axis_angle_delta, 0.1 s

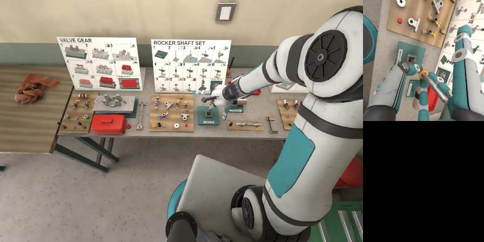R 484 232 985, 22 35 -91, 95 -28 12, 18, tips 0 -17 146, 101 -33 139, 10 14 146, -9 14 146, -98 -32 140. Base. Camera 0 210 1705, 41 16 -90, 36 -93 0

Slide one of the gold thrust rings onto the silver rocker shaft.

position: 0.0 0.0 -0.5; rotation: 0.80 -0.59 0.12 4.1; gripper: 1.4; thumb: 0.0 0.2 -0.1; index: 0.4 -0.1 -0.3; middle: -0.2 -0.2 -0.1; ring: 0.1 -0.2 -0.1; little: 0.0 0.0 0.0
base: 0.0 0.0 0.0
